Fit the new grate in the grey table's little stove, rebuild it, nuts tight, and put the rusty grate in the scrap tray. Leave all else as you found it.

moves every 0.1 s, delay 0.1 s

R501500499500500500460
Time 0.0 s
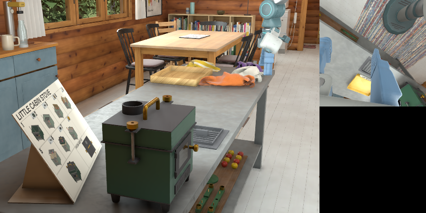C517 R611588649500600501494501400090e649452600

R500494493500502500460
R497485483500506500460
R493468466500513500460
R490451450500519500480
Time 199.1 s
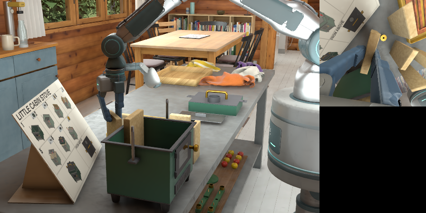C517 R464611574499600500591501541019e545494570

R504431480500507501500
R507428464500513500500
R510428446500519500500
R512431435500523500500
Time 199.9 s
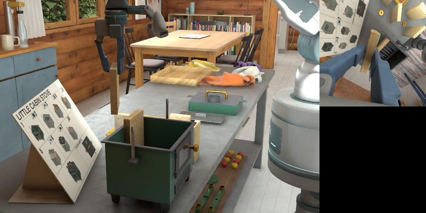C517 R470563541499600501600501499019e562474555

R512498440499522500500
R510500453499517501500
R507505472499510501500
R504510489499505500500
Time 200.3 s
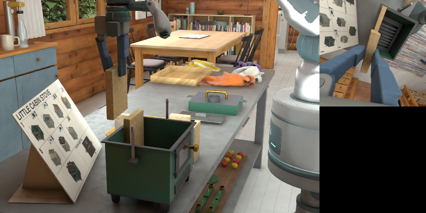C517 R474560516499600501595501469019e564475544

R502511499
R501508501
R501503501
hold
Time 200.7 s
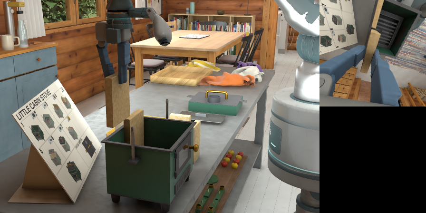C517 R474564513499600500594501465019e563476543

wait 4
R501498502
hold
hold
hold
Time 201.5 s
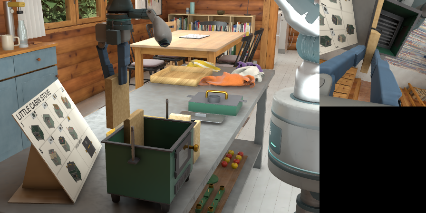C517 R474564513499600500594501465019e563476543

R502506502
R502514502
R503518504
R503517505
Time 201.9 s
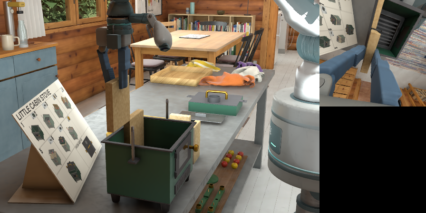C517 R475568513499600500594501465019e562476542

R503518505
R502522503
R501530501500500501500
R500537501
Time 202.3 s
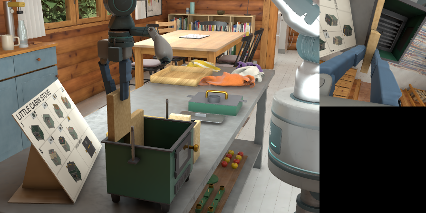C517 R475577515499600500594501465019e561478543

R499541501501500501500
R498538501501500501500
R499532501
R500525502
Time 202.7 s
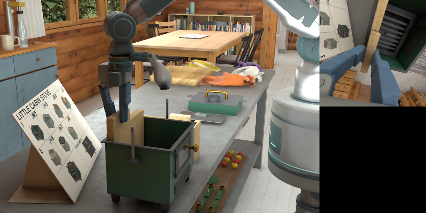C517 R474593514498600501594502465019e556484541

R500518502
R500513502499500500500
R500506501
hold
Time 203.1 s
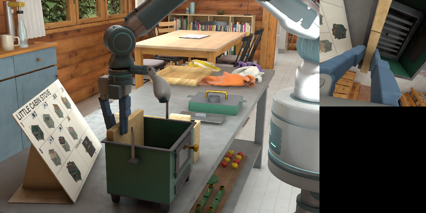C517 R474601515499600500594501465019e553488540

hold
hold
R501502501500500501516
hold
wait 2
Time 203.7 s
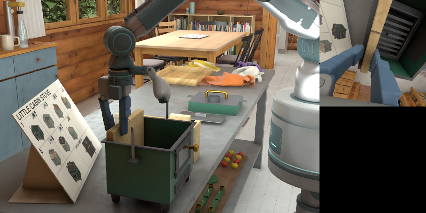C517 R474601515499600500594501465033e553488540

R501500501
R502492500
R504481500500501500500
R505468503500503500500
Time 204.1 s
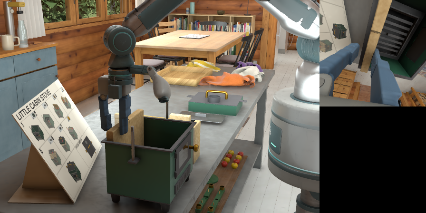C517 R474599514499600500594501465036e553488540

R505464509500508500500
R505474525500522500500
R507488541500537500500
R510498555500550500500
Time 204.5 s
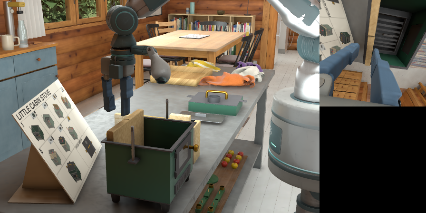C517 R476588520499600500585501447036e558481543

R512499561500557500500
R512500564500560500500
R512500565499560500500
R511500565500560500500
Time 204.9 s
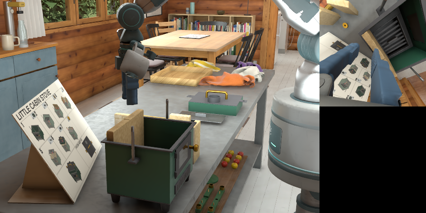C517 R480587545499600500521501402036e561474554

R512502565500560500500
R511508564500560500500
R512518563500559500500
R510536555501551500500
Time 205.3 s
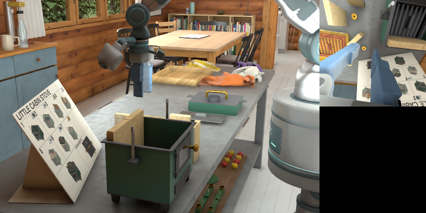C517 R485589571499600499441499419036e564471567

R508551543501540500500
R505552525501524500500
R503541511501511500500
R502525502
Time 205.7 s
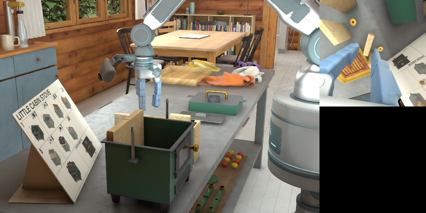C517 R487607586499600499410499457036e558478576

R501514500
hold
R501502499
hold
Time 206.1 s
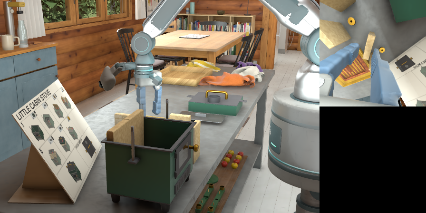C517 R487612586499600500409499458036e555481577

hold
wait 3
R501501498
hold
hold
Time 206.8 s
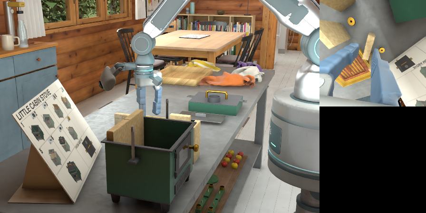C517 R487612586499600500409499458036e555481577

hold
R501516500
R502529499500501500500
R504530500
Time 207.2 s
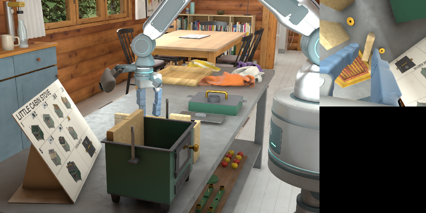C517 R488616586499600500409499458036e554482577

R504516501
R504505501
hold
hold
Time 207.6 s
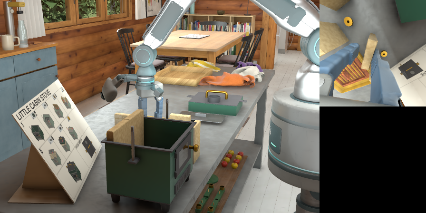C517 R489622586499600500409499458036e551486577

R500501500500500501464
R501501500
hold
hold
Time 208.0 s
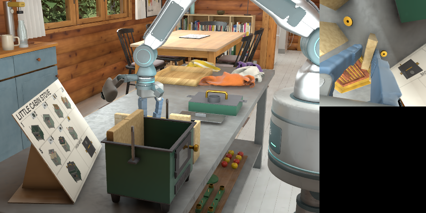C517 R488622586498600500409499458020e551486577

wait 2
R500499500
R500493500
R501486500
R501481499
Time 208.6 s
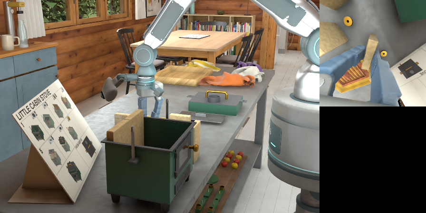C517 R488621586498600500409499458019e551486577

R501481499
R501488500
hold
hold
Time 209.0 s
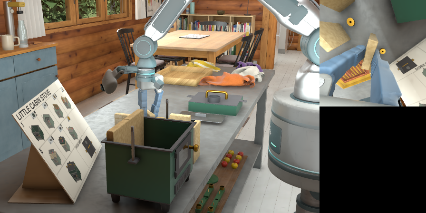C517 R488615586498600500409499458019e555482577

hold
R501499499
R501494499
R501484499
R501467500
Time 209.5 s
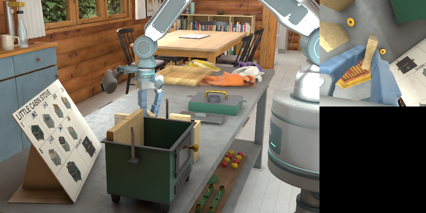C517 R488615586498600500409499459019e555481577

R501448500
R501435500
R500429500
R501428494500497499500
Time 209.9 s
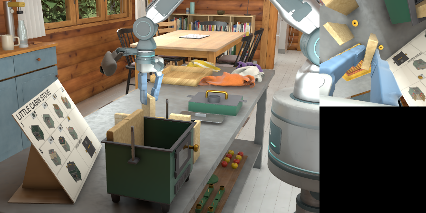C517 R489596586498600500409498459019e563472576

R503428485500492499500
R507430468500483500500
R510434449500474500500
R513447435501467500500
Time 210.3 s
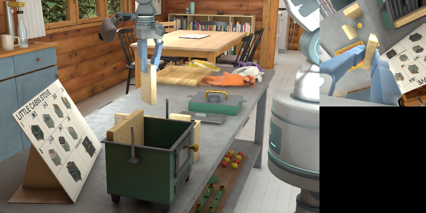C517 R489568581499600500414499449019e576462571

R514466429500464500500
R514488434500465499500
R512506444499470499500
R509521461499479499500
